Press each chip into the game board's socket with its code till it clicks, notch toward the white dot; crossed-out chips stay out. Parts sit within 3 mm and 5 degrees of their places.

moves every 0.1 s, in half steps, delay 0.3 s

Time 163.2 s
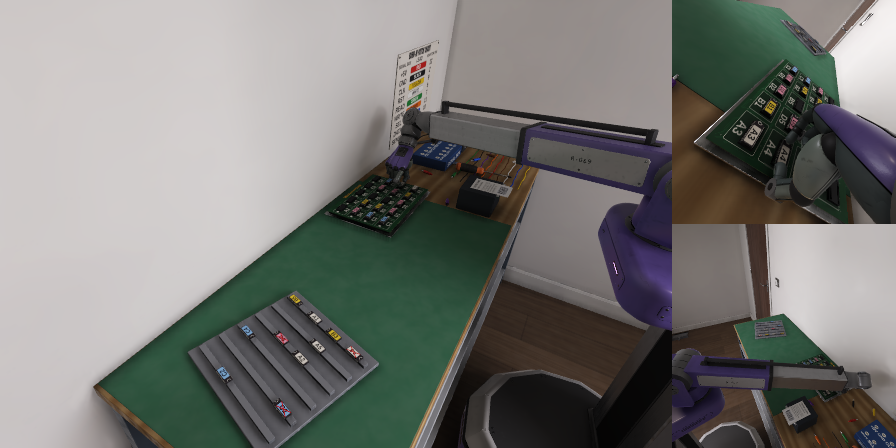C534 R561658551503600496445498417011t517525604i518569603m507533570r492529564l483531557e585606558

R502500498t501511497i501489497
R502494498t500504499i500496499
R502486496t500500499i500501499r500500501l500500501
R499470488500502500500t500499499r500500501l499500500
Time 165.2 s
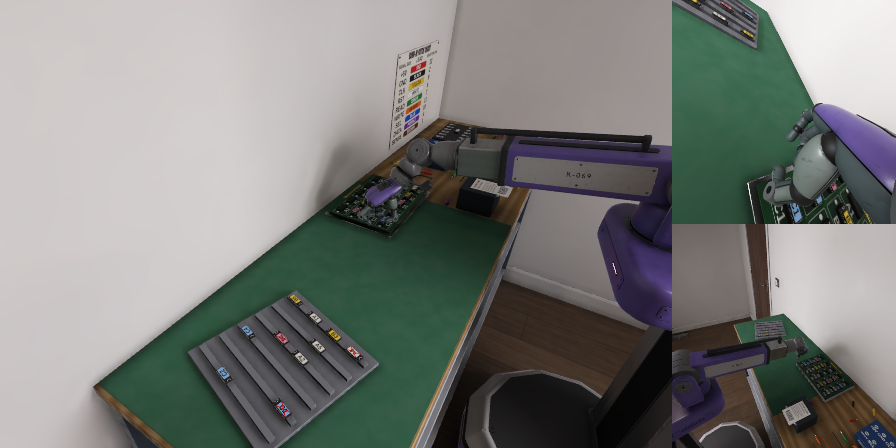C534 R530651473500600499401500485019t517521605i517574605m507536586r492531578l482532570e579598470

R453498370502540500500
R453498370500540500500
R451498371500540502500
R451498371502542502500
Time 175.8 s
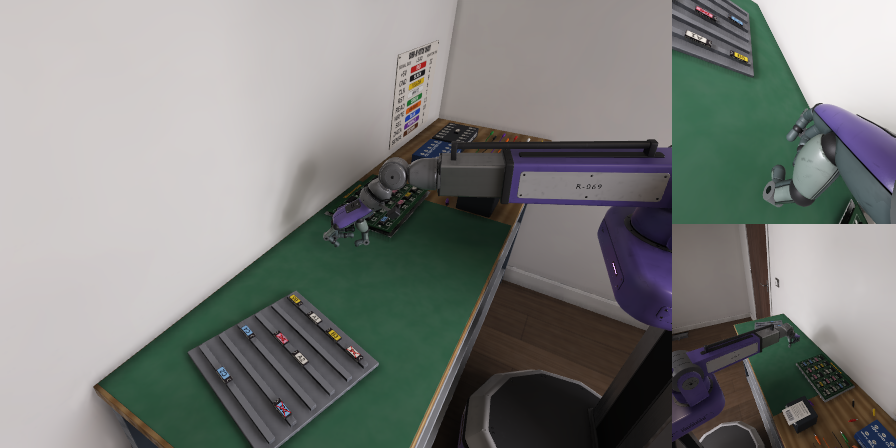C534 R508651447502600506400502500019t517521605i517574605m506536586r491532578l482532570e559597443

R461498371504544500500
R461498369504544500500
R462498373504544500500
R464498373504544500500
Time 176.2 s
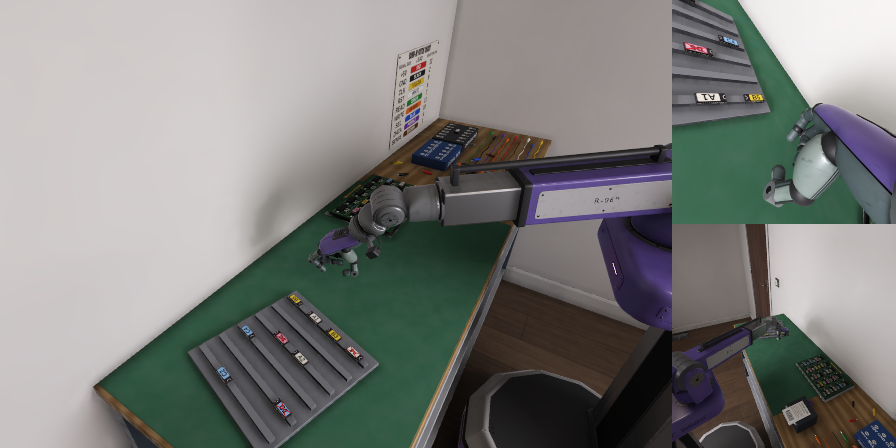C534 R500651420504600509405501530019t517521605i517574605m506536586r491532578l482532570e551598412

R464498373504542500500
R464498373504542500500
R465506381502540498500
R471516401502534498500
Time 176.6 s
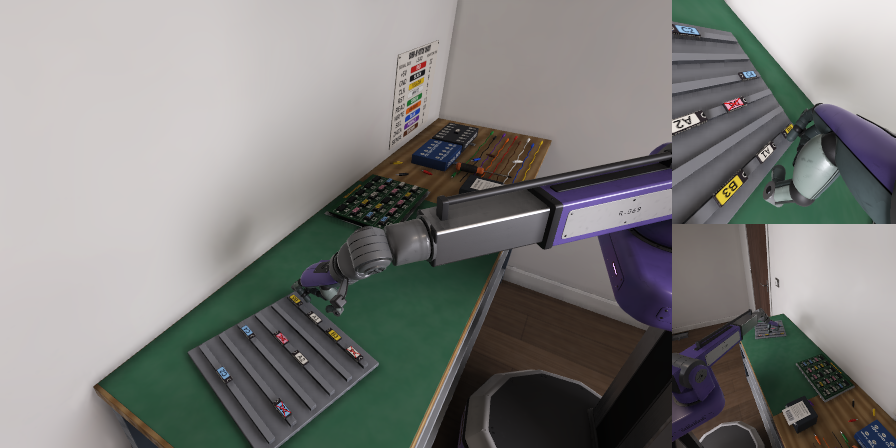C534 R492651394507599510418500558019t517521605i517574605m506536586r491532578l482532570e537598382

R483522439502520498500
R495520476
R502512498
R502504504498500500500
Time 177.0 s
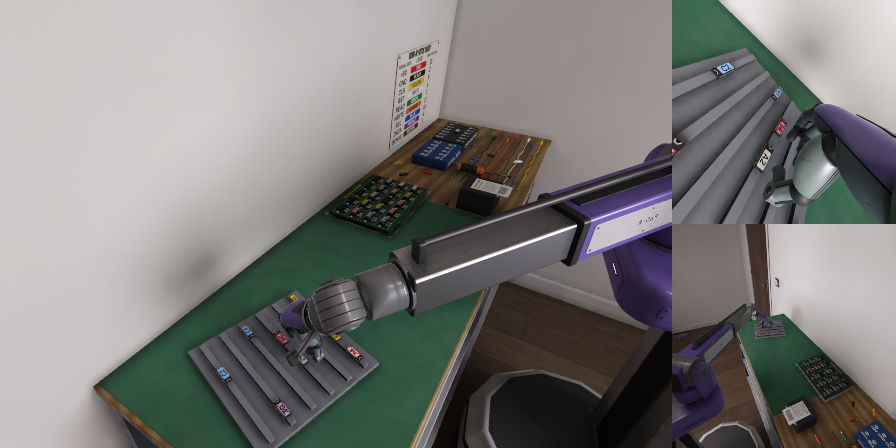C534 R485654373511599510434499575019t517521605i517574605m506536586r491532578l482532570e525601359

hold
hold
hold
R500506500
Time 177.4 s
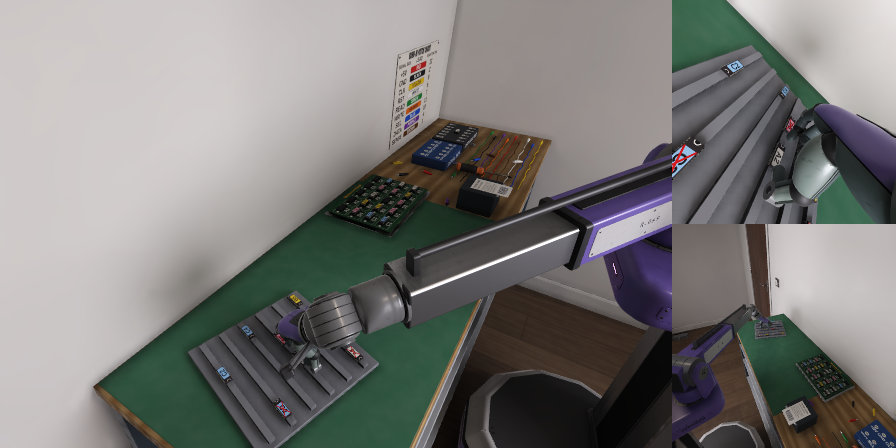C534 R485656373511599510434500575019t517521605i517574605m506536586r491532578l482532570e524603359

R500512498
R502514498
R502510500t500501499i500499500
Rt500505499i500495500
hold
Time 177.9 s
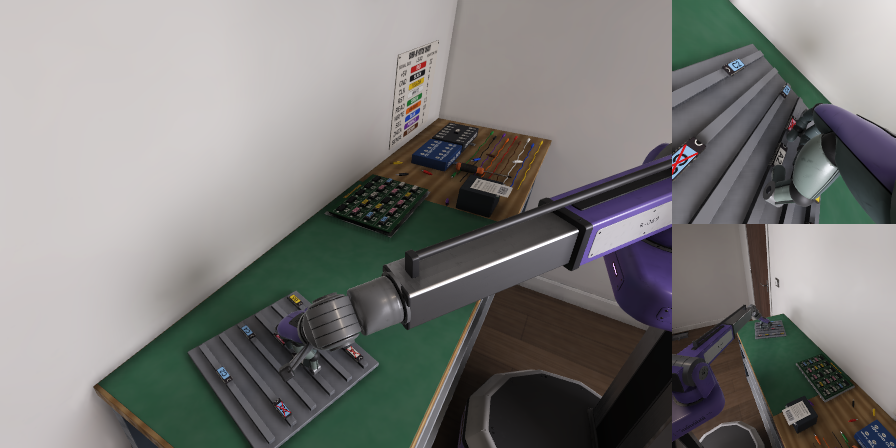C534 R485658373511599510434500575019t517521605i517574605m506536586r491532578l482532570e524605358

Rt500504500
Rt500499500i500500501
Rt500503498i501495498m500499499r500499498l501500499
R502500502t500506498i501492497m500498496r500499496l501499496
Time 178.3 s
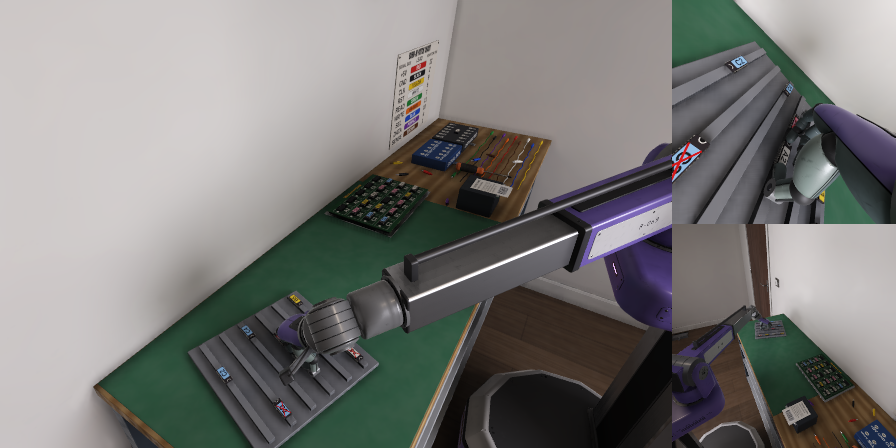C534 R485659373511599510434500575014t517525604i517571605m506536586r491532578l482532570e524605358

Rt500503499i500496498m500498496
R502498502t501504499i501496499m500499496r500499496l501499497
R502490502t501505498i501496499m500499497r500499496l501500498
R502480502t501506498i501495499m500499497r500499496l501500498
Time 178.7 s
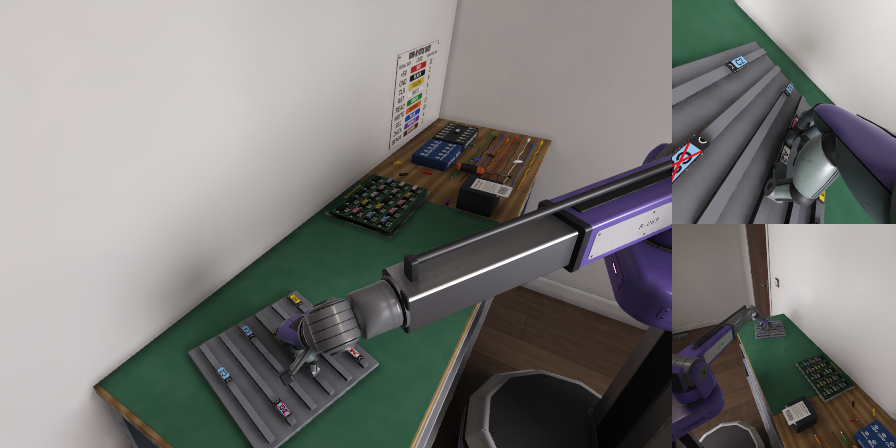C534 R485659373511599510434500575012t517525604i517569604m506535584r492531576l482532568e524605358

R503466510500496500500t500506498i501493498m500500497r500499496l501500498
R505458526500490500500
R512464569498476502500t500508498i501491497m500500497r500500497l501500499
R520480608496460502500
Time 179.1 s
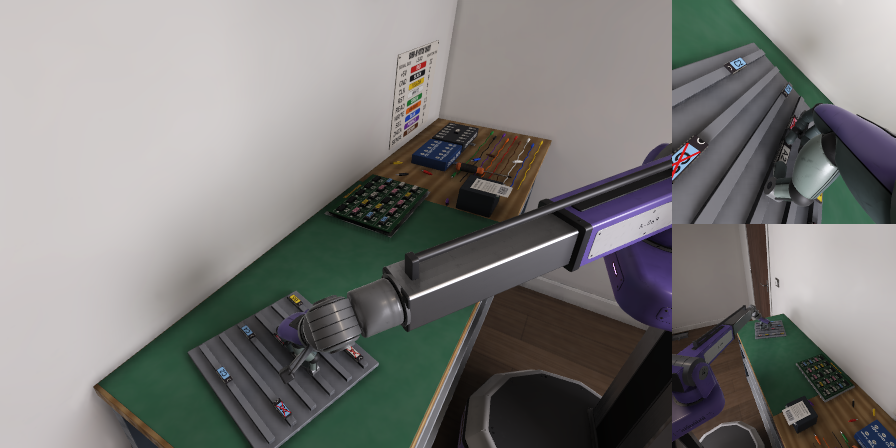C534 R485657373511599510434500575011t518525604i518570605m506533580r492530572l483531564e524602359

R525492634496450502500t500509497i501490496m500499498r500500497l501500499
R525496638498448502500t500510496i502489495m500499498r500500496l501500498
R523496638498448504500
R523498638496450502500t500512495i502487494m501500497r500500496l501500498
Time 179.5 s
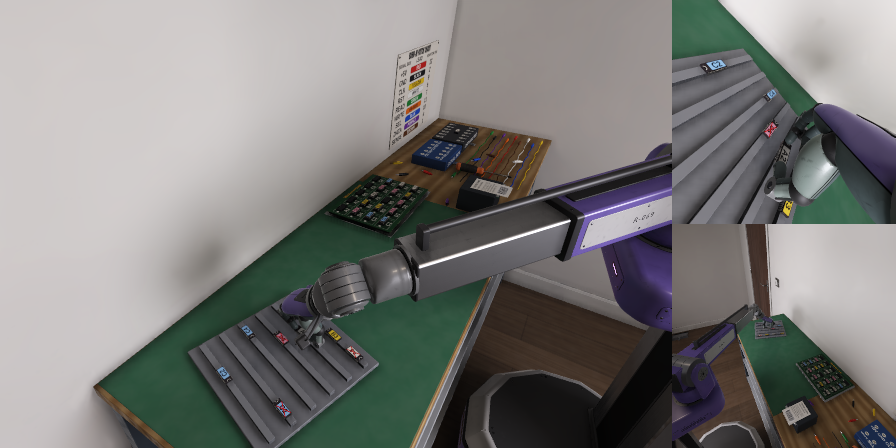C534 R488651388509599510420501560011t517525605i518569605m506534577r492530570l483531562e534598381

R523498638496450502500
R523498638498450502500t501513495i503486494m500500497r499500497
R523498638498448502500
R524498640498448500500t501514495i503485493m500500498r499500497l500500499
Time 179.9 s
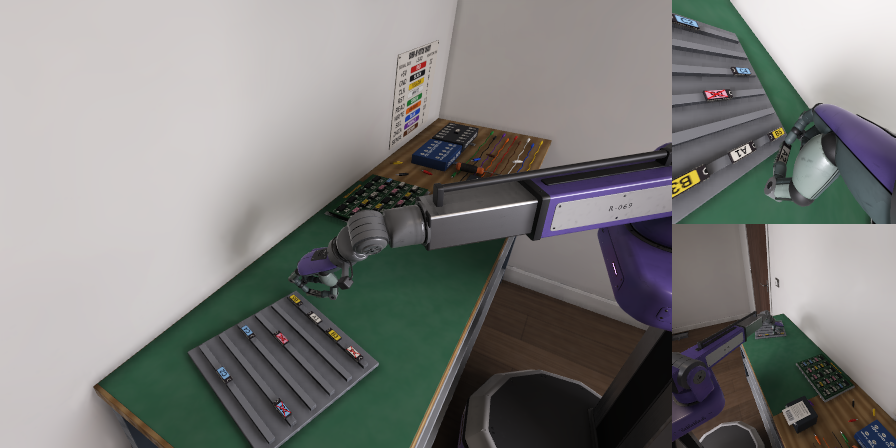C534 R492651417503599510404500527011t517525605i517569605m507533574r492529567l483531559e545598413

R523498638496448500500
R524498640496448500500
R523498636496448500500
R523496636498448500500
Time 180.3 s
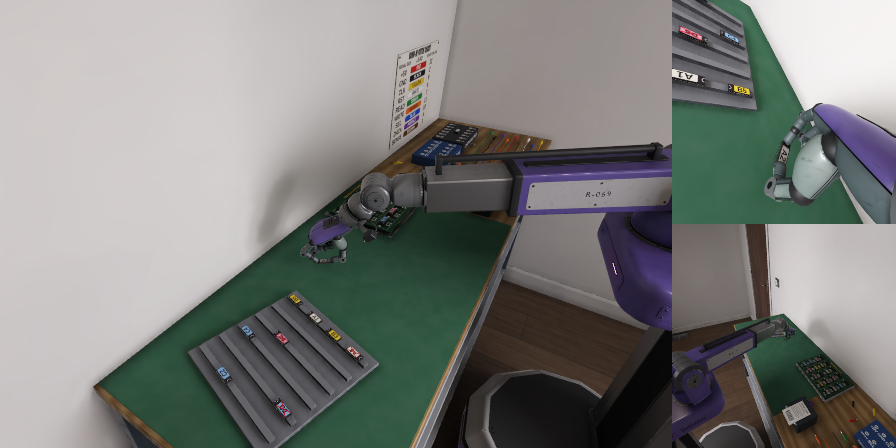C534 R497651445499600509400500491011t517525605i519569606m507533571r492529565l483531558e550598446

R521496636498448498500
R521498636498448498500
R522498638498448498500
R523498636498448498500
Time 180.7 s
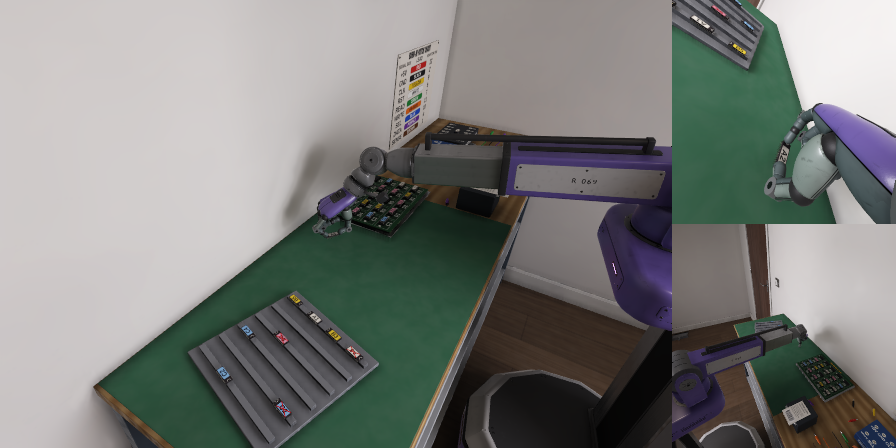C534 R502651473496600505410499456011t517525605i519569606m507533571r492529564l482531557e550598480

R520500627498452498500
R518506611500458498500
R512512573500472498500
R508516533500488498500
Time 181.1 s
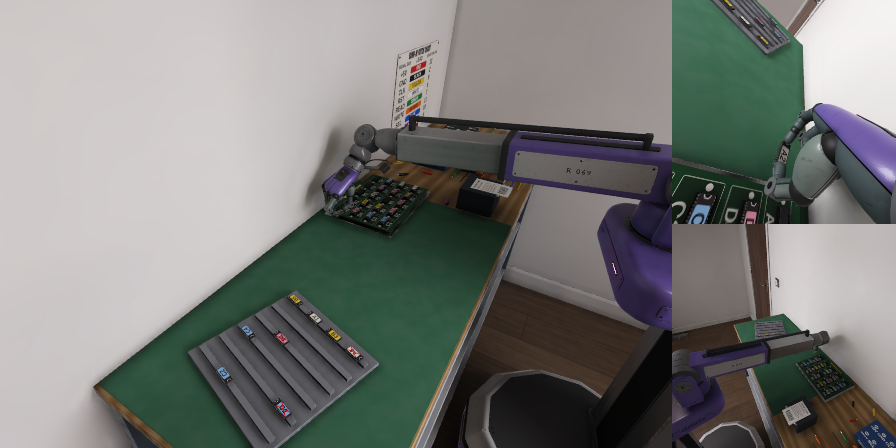C534 R507651500496600502432498427011t517525605i519569605m507533571r492529564l482531557e545599512

R503512508502496498500t501513494i501487493m500500499r500500498l501500500
R502508502t500509497i500491496l501500499
Rt500507498i500493497
hold
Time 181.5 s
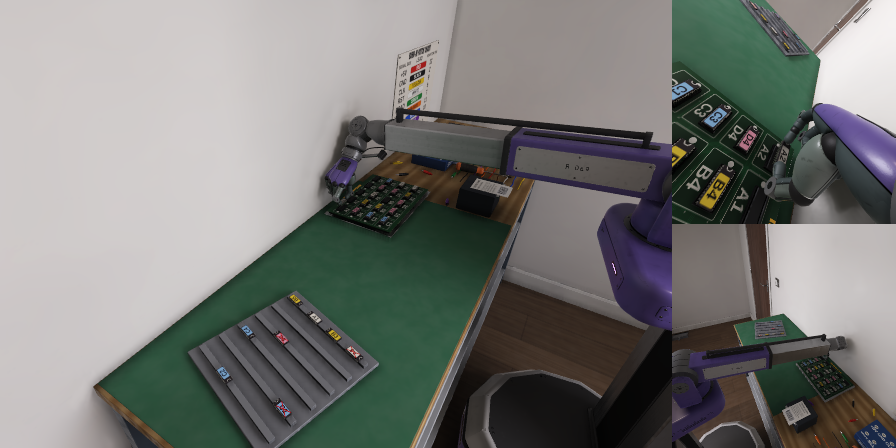C534 R509654513496600500445498417011t517525605i519569605m507533571r492529564l482531557e543602523

Rt500507497
Rl501500501
hold
hold
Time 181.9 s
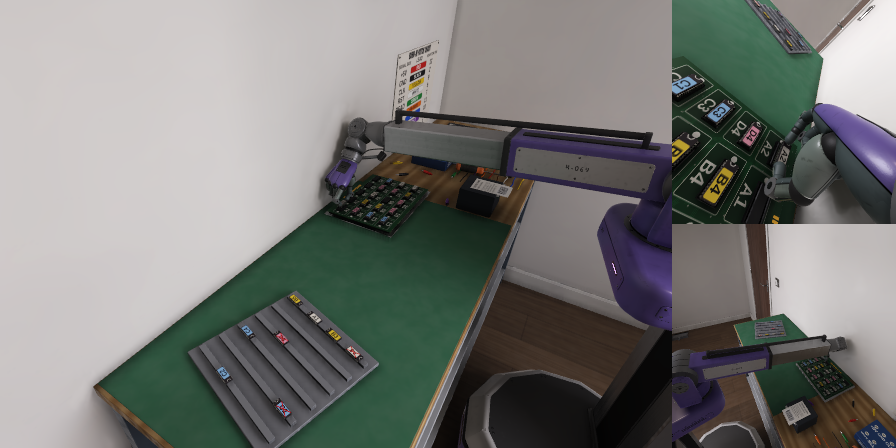C534 R509655513497600501445499416011t517525605i518569605m507533570r492529563l482531556e542602523

hold
R502498498
hold
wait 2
R502502498498498500500
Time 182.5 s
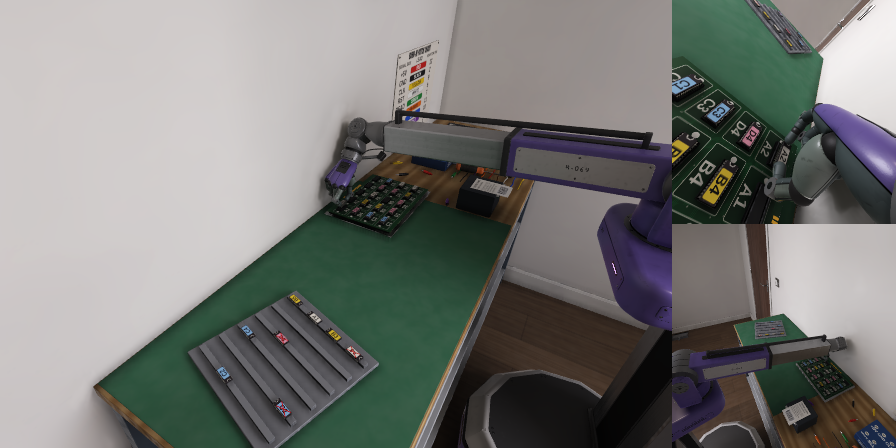C534 R509655513497600501445499416011t517525605i518569605m507533570r492529563l482531556e542602523

R504504496498498502500
R504506498
R504506500
R502508500
R502512500
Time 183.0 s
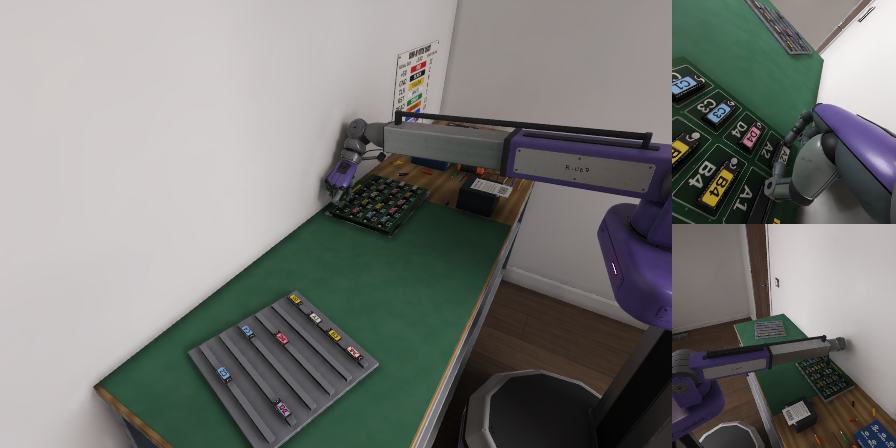C534 R509656513496600500446498416011t517525605i518569605m507533570r492529563l482531556e543603523

R502516500
R502520500t500508497i501491496
R502520500t500509498i502490496
Rt501511497i502489497
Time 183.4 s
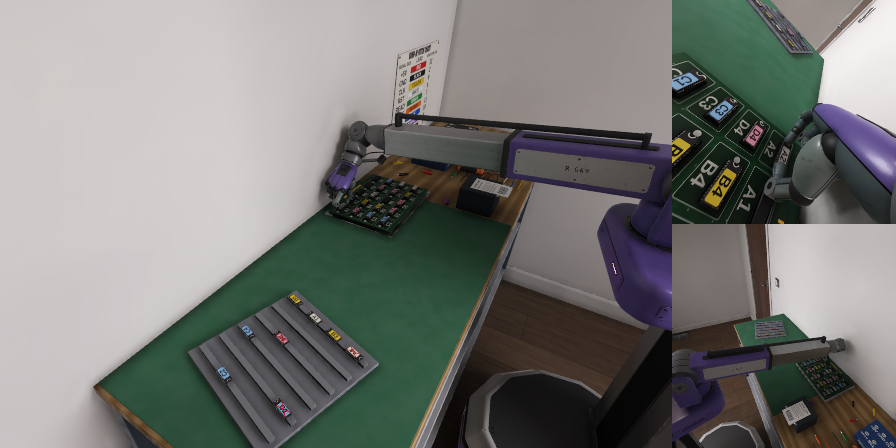C534 R509657513496600500446498416011t517525604i517569605m507533570r492529563l482531556e543605523

R502518498t501512496i502488496
Rt501514495i502486495
hold
R502512498
R502504498
R502496498t500507498i501493498
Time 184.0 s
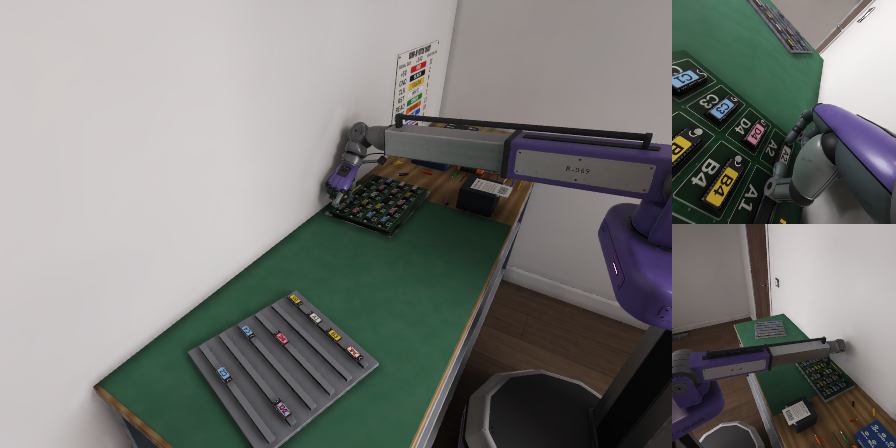C534 R509658513495600500446497416011t517525604i517569604m507533570r492529563l482531556e543605523

R502490498t500500499i500500499r500500501l500500501
R501478494502502500500t500499499i500501499r500500501l500500501
R498464484500506500500i500502499r500500499l501500500
R491464457500522500500t499497501i499504501m500500504r500500503l500500502
R479476418500544500500m500502508l500501505
